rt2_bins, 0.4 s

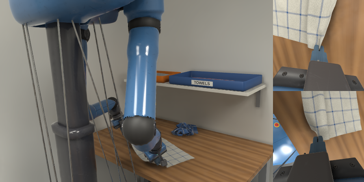R 243 -109 51, 48 30 -83, 87 -31 39, 2. L 371 247 52, 23 -23 -95, -90 33 -30, 2. Camera -565 -805 623, 69 69 -20, 70 -71 -5

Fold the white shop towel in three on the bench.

0 112 134 110 130 135 127 254 113 134 111 131 139 128 255
